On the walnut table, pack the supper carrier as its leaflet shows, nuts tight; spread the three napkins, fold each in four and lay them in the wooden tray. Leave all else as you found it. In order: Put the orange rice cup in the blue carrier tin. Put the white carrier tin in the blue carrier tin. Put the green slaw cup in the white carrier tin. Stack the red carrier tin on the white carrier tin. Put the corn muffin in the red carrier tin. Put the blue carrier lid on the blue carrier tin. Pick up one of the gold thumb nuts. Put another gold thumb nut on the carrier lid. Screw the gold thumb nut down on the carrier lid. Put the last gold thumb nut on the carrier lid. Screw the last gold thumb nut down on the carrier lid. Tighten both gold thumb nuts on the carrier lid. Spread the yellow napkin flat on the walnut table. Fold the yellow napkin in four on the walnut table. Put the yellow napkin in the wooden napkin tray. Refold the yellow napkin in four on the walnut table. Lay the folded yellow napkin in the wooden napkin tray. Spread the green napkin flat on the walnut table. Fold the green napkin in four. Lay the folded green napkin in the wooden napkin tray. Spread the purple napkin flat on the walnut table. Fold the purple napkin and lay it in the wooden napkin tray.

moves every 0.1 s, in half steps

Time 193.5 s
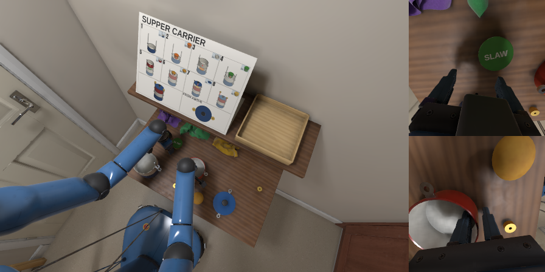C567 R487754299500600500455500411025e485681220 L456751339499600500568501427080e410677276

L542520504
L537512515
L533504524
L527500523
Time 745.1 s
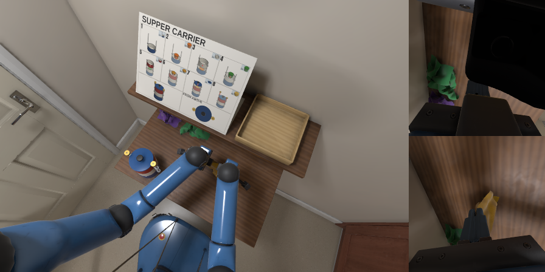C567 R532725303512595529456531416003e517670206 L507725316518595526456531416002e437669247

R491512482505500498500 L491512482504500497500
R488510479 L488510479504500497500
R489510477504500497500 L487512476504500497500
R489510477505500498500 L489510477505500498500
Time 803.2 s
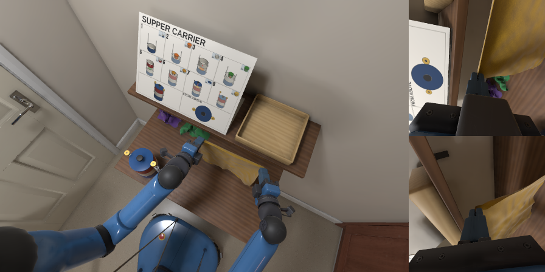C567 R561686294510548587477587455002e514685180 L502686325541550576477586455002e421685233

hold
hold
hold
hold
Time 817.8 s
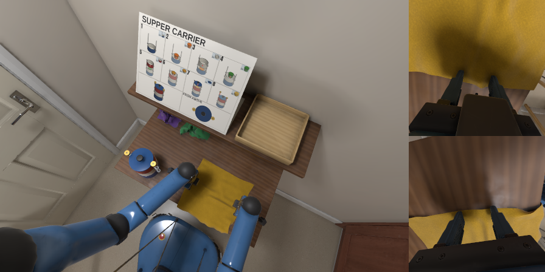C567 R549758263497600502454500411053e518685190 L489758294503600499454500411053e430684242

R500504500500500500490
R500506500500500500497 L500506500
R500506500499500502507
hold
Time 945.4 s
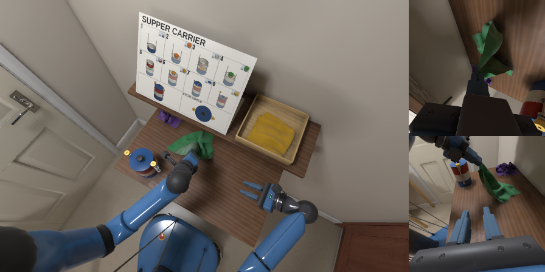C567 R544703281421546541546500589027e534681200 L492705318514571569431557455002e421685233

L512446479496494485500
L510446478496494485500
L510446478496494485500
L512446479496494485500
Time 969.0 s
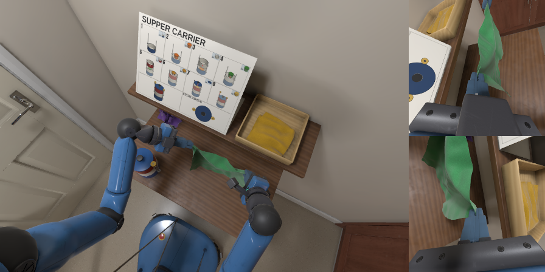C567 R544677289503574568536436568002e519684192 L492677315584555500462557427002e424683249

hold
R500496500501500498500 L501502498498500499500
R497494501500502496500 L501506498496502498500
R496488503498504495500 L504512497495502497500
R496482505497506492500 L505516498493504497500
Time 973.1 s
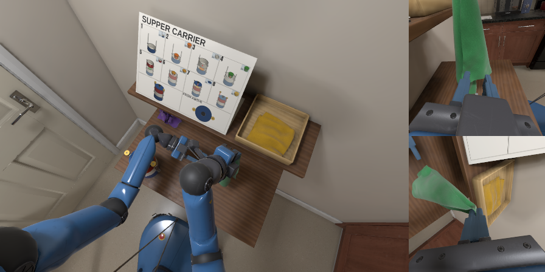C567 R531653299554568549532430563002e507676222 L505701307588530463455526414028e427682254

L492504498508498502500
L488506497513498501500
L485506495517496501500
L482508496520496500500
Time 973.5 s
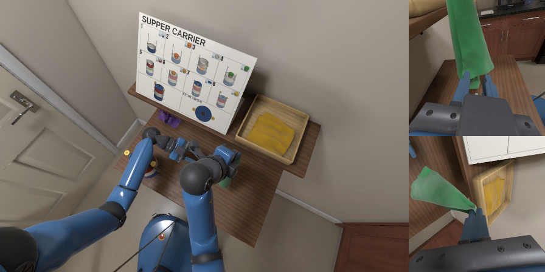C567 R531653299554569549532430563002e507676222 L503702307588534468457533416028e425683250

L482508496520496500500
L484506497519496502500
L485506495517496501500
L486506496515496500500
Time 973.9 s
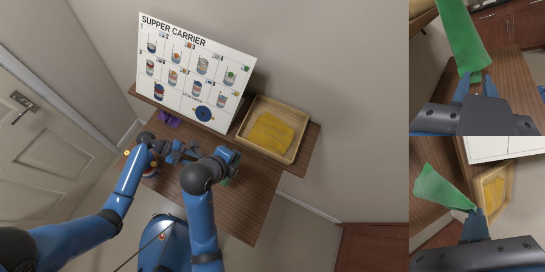C567 R531653299554568549532430563002e507676222 L499704306589539476459545421028e423684244

L490506498513496501500
L494502499509498500500
hold
hold
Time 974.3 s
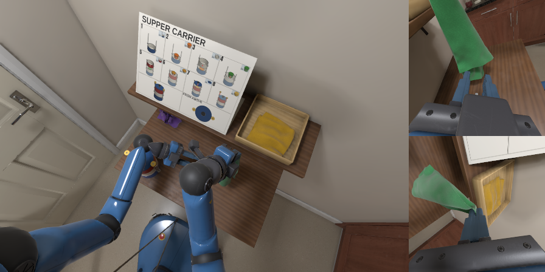C567 R531653299554568549532429563002e507676222 L497705306589540480460550423028e422685241

L500500500
hold
hold
hold
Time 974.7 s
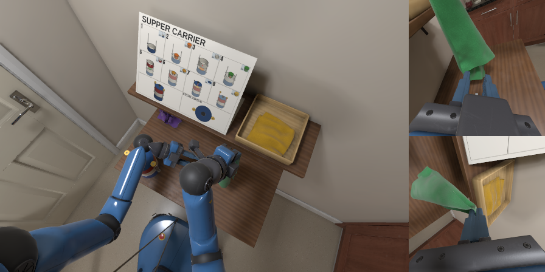C567 R531653299554568549532430563002e507676222 L497705306589540480460550423028e422685241

L500500500
hold
hold
hold
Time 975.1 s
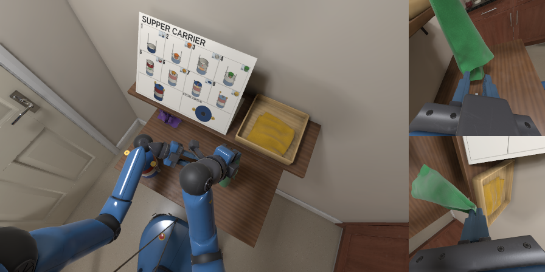C567 R531653299554568549532430563002e507676222 L497705306589540480460550423028e422685241

hold
hold
hold
hold
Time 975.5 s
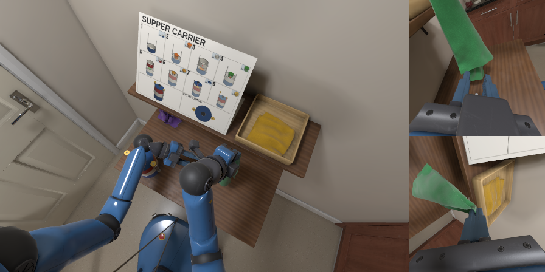C567 R531653299554568549532430563002e507676222 L497705306589540480460550423028e422685241

hold
hold
hold
hold
hold
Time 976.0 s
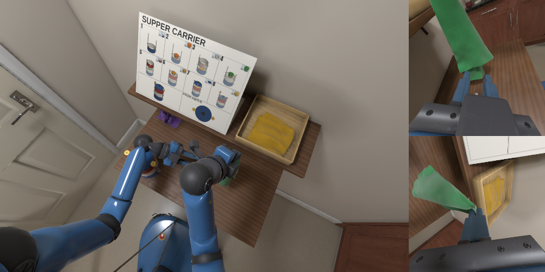C567 R531653299554568549532430563002e507676222 L497705306589540480460550423028e422685241

hold
hold
hold
hold
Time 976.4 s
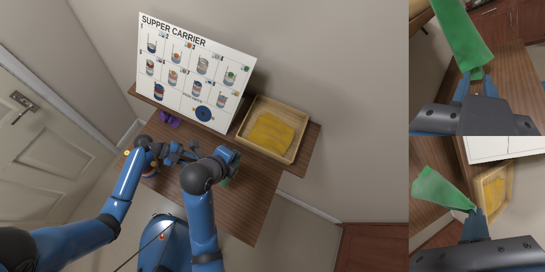C567 R531653299554568549532430563002e507676222 L497705306589540480460550423028e422685241

hold
hold
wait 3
R500498500500496500500 L501500498497500501500
R503498499500492500500 L502500496495500502500
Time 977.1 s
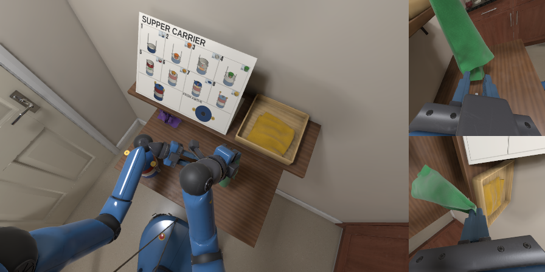C567 R531653299554569549532430563002e508676222 L497705306589540480460550423028e422685241

R504500500500488500500 L504502495492498503500
R507500499500484500500 L505502494490498502500
R507498499500482500500 L505502494488498501500
R507498499500480500500 L505502494486498502500
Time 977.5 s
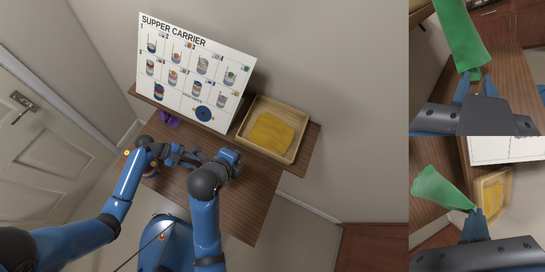C567 R532653299548569555524430567002e510677220 L498705305589540478461543419028e422685242

R506500501500480500500 L508502493486498502500
R506498501500480500500 L508504493488498503500
R507498499500478500500 L506504492487498505500
R505500498500478500500 L506502492485498504500
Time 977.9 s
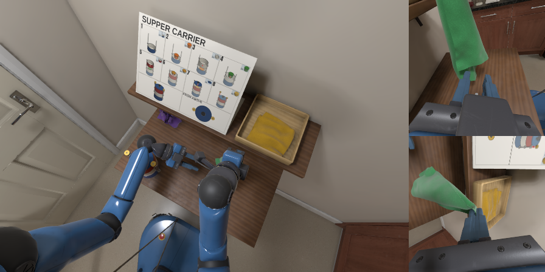C567 R533653299540569561515430570002e513678217 L500706303588540476461534415028e422684242

R505500498500478500500 L506502492486498502500
R507498499500478500500 L505502494486498502500
R507498499500480500500 L505502494486498502500
R505500498500480500500 L508504493488498503500
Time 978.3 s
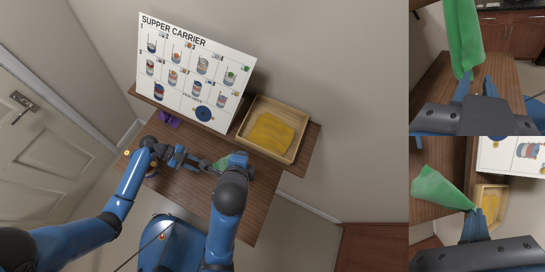C567 R535652299528569567502430571002e516679215 L501707302588538472462522410028e423684243

R505500498500478500500 L508504493488498503500
R507498499500478500500 L505502494486498502500
R508498497500480500500 L505502494486498502500
R506498496500480500500 L506502492487498505500
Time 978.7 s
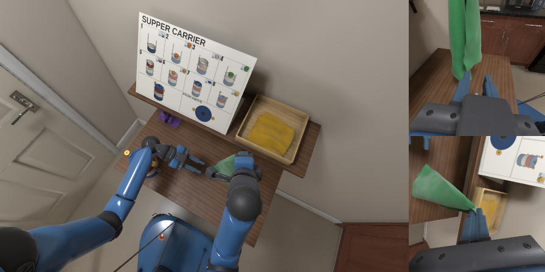C567 R536652299517569571491430571002e520679214 L503708300588537470463512408028e423684243

R505500498500478500500 L506502492487498505500
R505498498500478500500 L507502494486498502500
R506498496500478500500 L507504494486498502500
R506498496500478500500 L506502492486498502500
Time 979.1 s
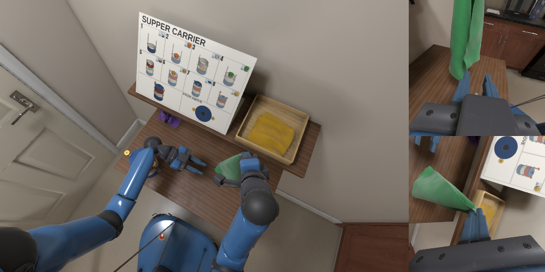C567 R538652298505569573479430568002e523679214 L504708299587536467464501407028e424684244

R507500499500480500500 L506502492486498502500
R505500498500480500500 L505502494488498503500
R504498497500480500500 L505502494488498503500
R505498498500484500500 L505502494490498502500
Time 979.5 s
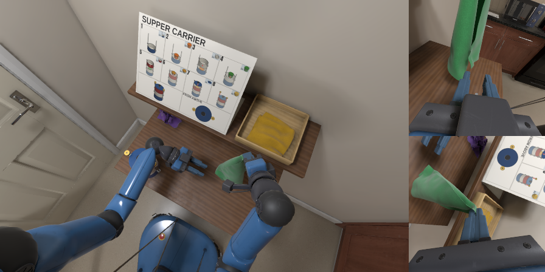C567 R539652298493569572469430564002e527678214 L506709297587534465466491406028e424684244

R505500498500488500500 L504502495492498503500
R502500496500490500500 L504500497495498502500
R501498498500494500500 L501500498496500500500
hold
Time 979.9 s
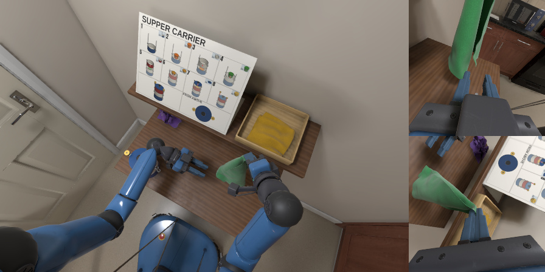C567 R540652297488569572464430561002e529678214 L506709296587534464467486407028e424684244

hold
hold
hold
hold
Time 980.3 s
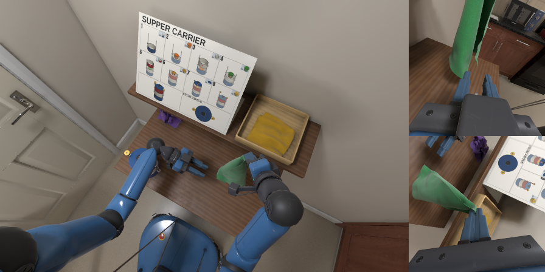C567 R540652297488569572464430561002e529678214 L506709296587533464467486407028e424684244

hold
hold
hold
hold
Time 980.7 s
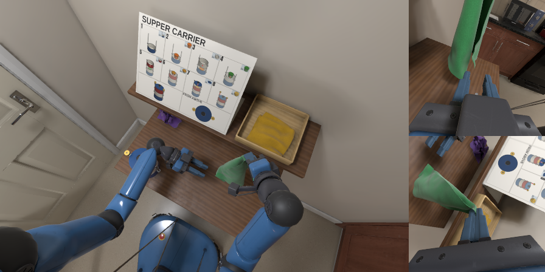C567 R540652297488569572464430561002e529678214 L506709296587533464467486407028e424684244

hold
hold
hold
hold
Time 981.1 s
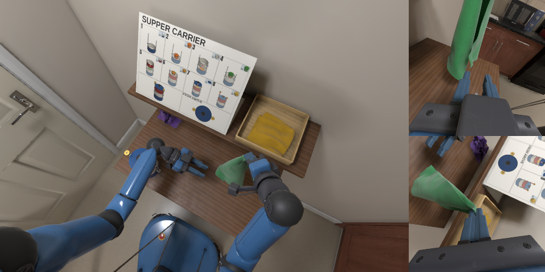C567 R540652297488569572464430561002e529678214 L506709296587533464467486407028e424684244

hold
hold
hold
hold
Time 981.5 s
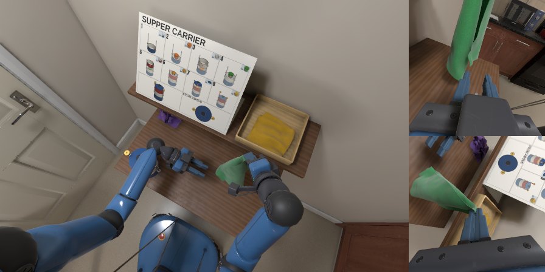C567 R540652297488569572464430561002e529678214 L506709296587533464467486407028e424684244

hold
hold
hold
hold
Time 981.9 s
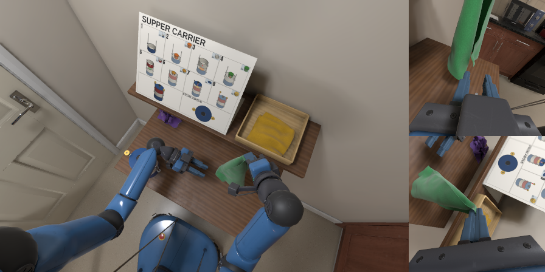C567 R540652297488569572464430561002e529678214 L506709296587533464467486407028e424684244

hold
hold
hold
hold
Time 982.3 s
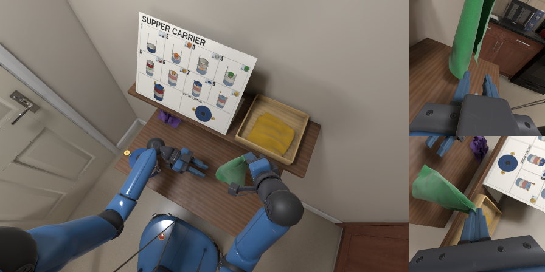C567 R540652297488569572464430561002e529678214 L506709296587533464467486407028e424684244

hold
hold
hold
hold
hold
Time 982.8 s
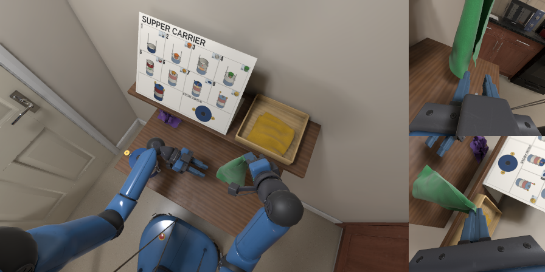C567 R540652297488569572464430561002e529678214 L506709296587533464467486407028e424684244

hold
hold
hold
hold
hold
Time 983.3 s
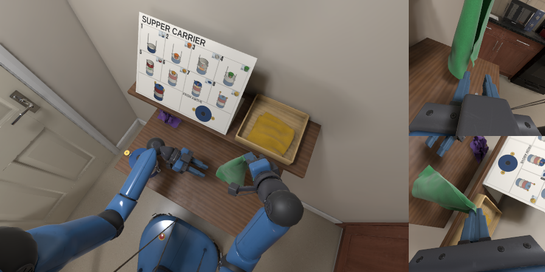C567 R540652297488569572464430561002e529678214 L506709296587533464467486407028e424684244

hold
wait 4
L502500501
L506500501497500501500
L511500501495498502500
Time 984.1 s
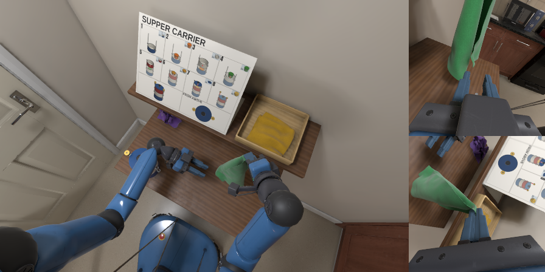C567 R540652297488569572464430561002e529678214 L507709297587533464467485407028e425684245

L513502501492498503500
L514502502489500504500
L517502501489500504497
L517502501489498504500
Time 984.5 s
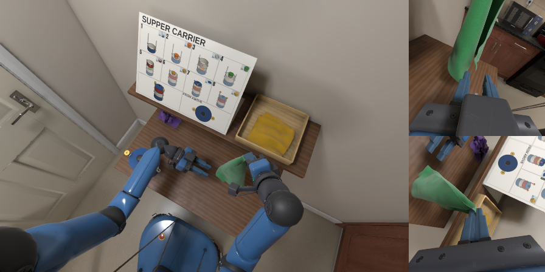C567 R540652297488569572464430561002e529678214 L510710297586533462468477408028e426683247

L517504501489498504496
L517502501492498503500
L515502500494500504500
L514504498495500502500
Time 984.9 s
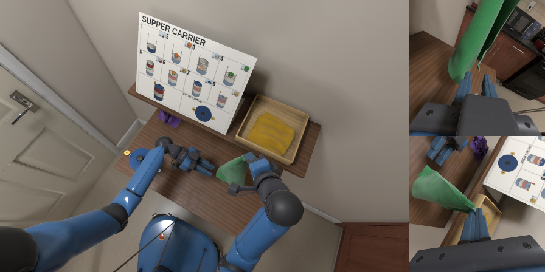C567 R540652297488569572464430561002e529678214 L514711297586533460469470410024e428683250

L515504496
L516506494
L514504493
L514504493
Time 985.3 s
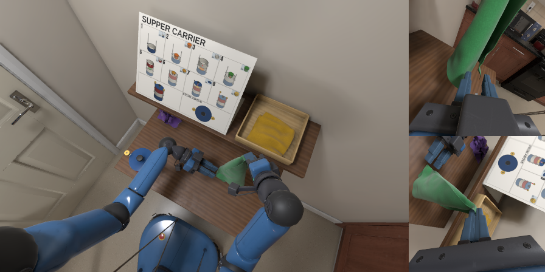C567 R540652297488569572464430561002e529678214 L517712296586532460470469410024e429683250

L514504493
L514506493
L514506493
L514504493
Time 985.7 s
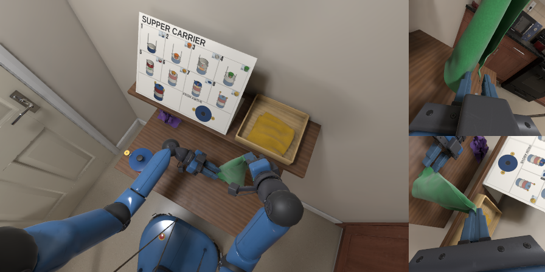C567 R540652297488569572464430561002e529678214 L521713295586532460470469410024e430682250

L512502493
L509502495
L506502496
hold
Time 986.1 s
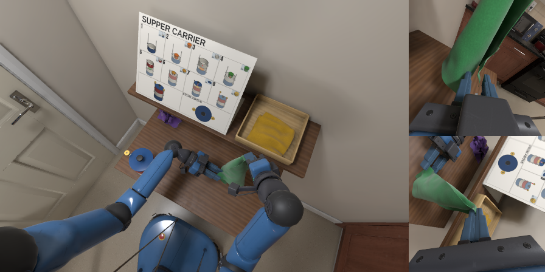C567 R540652297488569572464430561002e529678214 L523714294586532460470469410024e431682250

hold
hold
hold
hold
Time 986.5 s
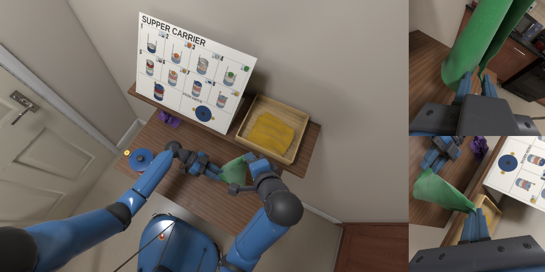C567 R540652297488569572464430561002e529678214 L523714294586532460470469410024e431682250

hold
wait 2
L498500499500500500493
L499500497
L498498495
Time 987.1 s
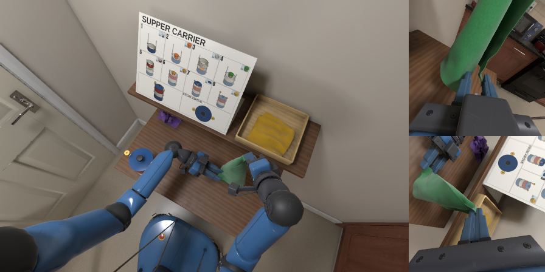C567 R540652297488569572464430561002e529678214 L523714293586532460470469410024e430682250

hold
L499498497
L499498497500500500493
L499498497
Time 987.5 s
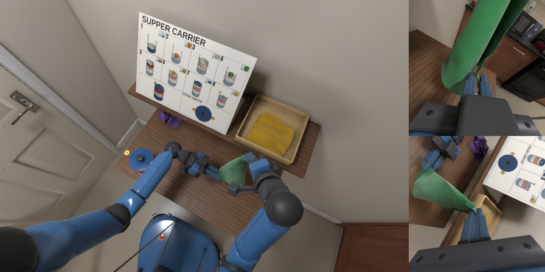C567 R540652297488569572464430561002e529678214 L522714293586532460470469410010e430683249

L501498498500500500497
L500500500
L500500500500500500497
hold
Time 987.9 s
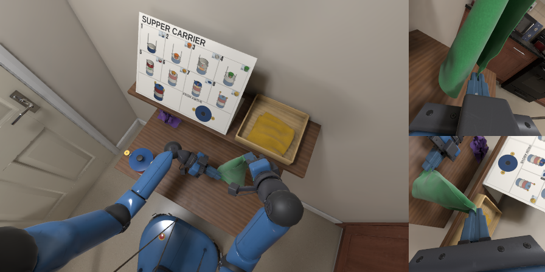C567 R540652297488569572464430561002e529678214 L523714292586532460470469410002e430683249

hold
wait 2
L498500499500500500504
hold
hold
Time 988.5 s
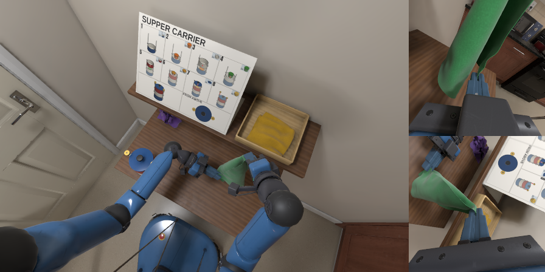C567 R540652297488569572464430561002e529678214 L522714292586532460470469410002e430683249

hold
hold
hold
hold
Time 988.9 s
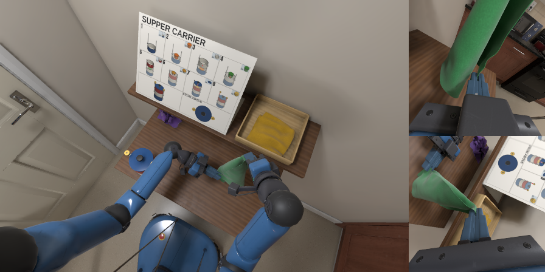C567 R540652297488569572464430561002e529678214 L522714292586532460470469410002e430683249

hold
hold
hold
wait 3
R501500498
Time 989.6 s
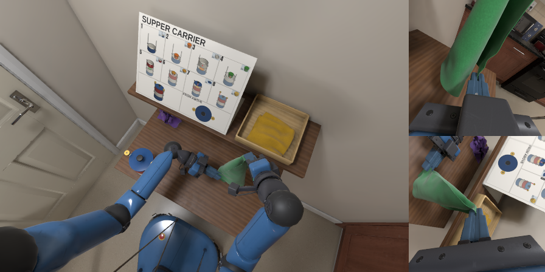C567 R540652297488569572464430561002e529678214 L522714292586532460470469410002e430683249

R501502498500504500500 L497498501504502502500
R504504497499508502500 L494496504506504501500
R505504494499510502500 L490496507510506502500
R508506493499514502500 L486496507512508503500
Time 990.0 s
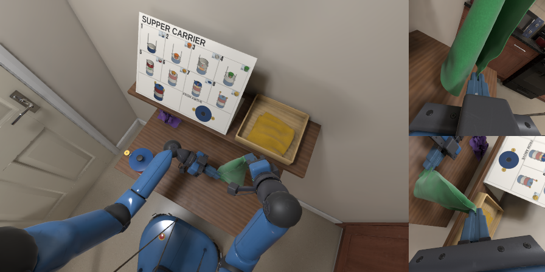C567 R541653297491569572468430563002e528678213 L521713293584535459468473409002e430683250

R508510493499518502500 L485494508516508503500
R509510491500520504500 L485494508516510503500
R509508491500520504500 L482494509516510503500
R509510491499518502500 L482494509518510504500
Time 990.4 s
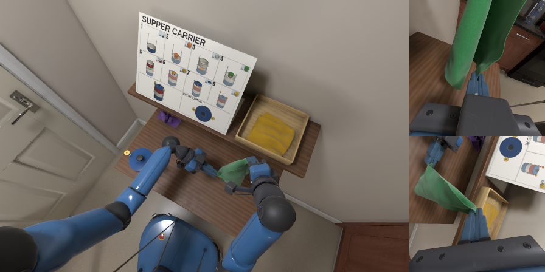C567 R543655295499569572479429567002e526680210 L518712295581542458462483409002e430682251

R509510491499518502500 L482494509518510504500
R510510489498518504500 L482492509520508505500
R510510489499518506500 L482490509522506506500
R509512491499516506500 L483486512522502506500
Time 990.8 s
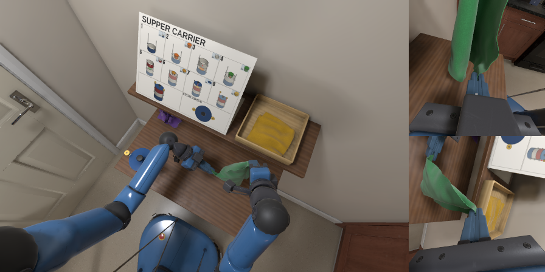C567 R544657293506570571489429570002e524681207 L514711297577550460457494410002e430682251

R509514491499514506500 L482482514523500507500
R509514491501512507500 L482482514525498507500
R509514491501512507500 L482480514525498507500
R508514493501512507500 L482480514525498507500
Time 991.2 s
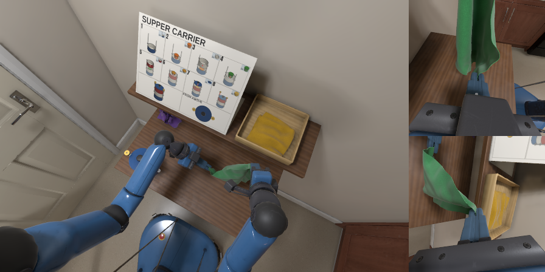C567 R547661291511570571502429570002e523682203 L510706301573562472457510410002e428683248

R508514493501510507500 L485482513524496509500
R504510495500506504500 L489488508515498505500
hold
R500500500
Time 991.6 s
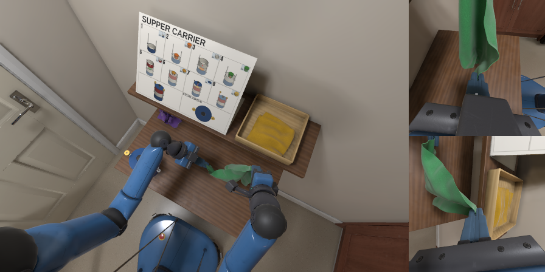C567 R548663290512570570507429570002e522683201 L507704302571567480458519411002e427683247

hold
hold
hold
hold
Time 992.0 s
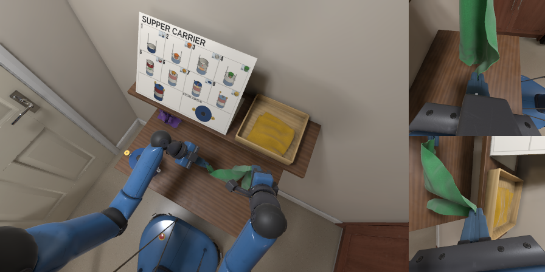C567 R548663290512570570507429570002e522683201 L507704303571567480458518411002e427683247

hold
hold
hold
hold
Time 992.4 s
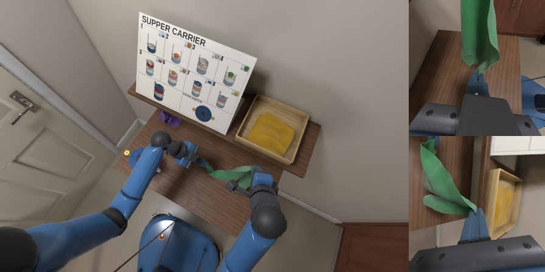C567 R548663290512570570507429570002e522683201 L507704303571567480458518411002e427683247

hold
hold
hold
hold
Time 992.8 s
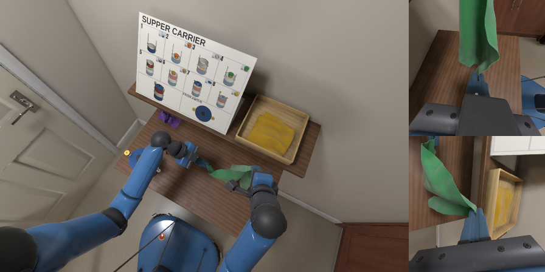C567 R548663290512570570507429570002e522683201 L507704303571567480458518411002e427683247

hold
hold
hold
hold
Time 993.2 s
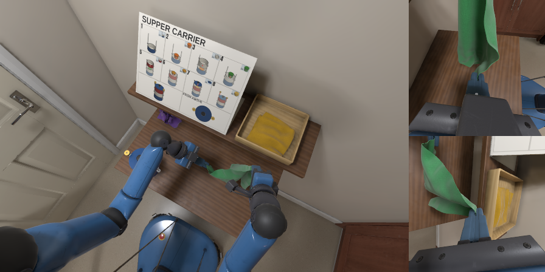C567 R548663290512570570507429570002e522683201 L507704303571567480458518411002e427683247

hold
hold
hold
hold
